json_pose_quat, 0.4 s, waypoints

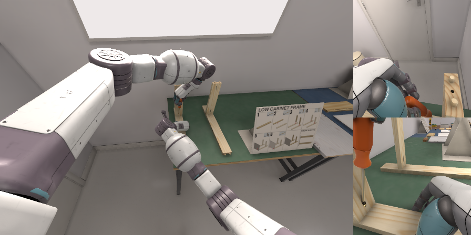R 722 -5 820, 53 9 -84, 15 -99 -1, 34, tips 22 20 153, 23 94 155, 9 56 79. L 771 -3 1026, 29 6 -95, 62 -77 14, 11, tips 24 -43 152, 35 -78 155, 9 -70 153. Base. Head 2 46. Camera 123 3 1538, 70 3 -72, 4 -100 0
{"right": {"position": [0.722, -0.005, 0.820], "rotation": [0.026, -0.957, -0.072, -0.280], "gripper": 0.034, "thumb": [0.022, 0.020, 0.153], "index": [0.023, 0.094, 0.155], "middle": [0.009, 0.056, 0.079]}, "left": {"position": [0.771, -0.003, 1.026], "rotation": [0.021, 0.930, 0.336, 0.150], "gripper": 0.011, "thumb": [0.024, -0.043, 0.152], "index": [0.035, -0.078, 0.155], "middle": [0.009, -0.070, 0.153]}, "base": [0.000, 0.000, 0.000], "head": [0.036, 0.802]}

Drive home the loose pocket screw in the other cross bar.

{"right": {"position": [0.723, -0.005, 0.820], "rotation": [0.025, -0.958, -0.078, -0.275], "gripper": 0.018, "thumb": [0.023, 0.049, 0.147], "index": [0.026, 0.065, 0.148]}, "left": {"position": [0.769, 0.000, 1.019], "rotation": [-0.041, 0.987, 0.014, 0.155], "gripper": 0.000, "thumb": [0.021, -0.066, 0.143], "index": [0.031, -0.058, 0.148], "middle": [0.009, -0.062, 0.150]}}
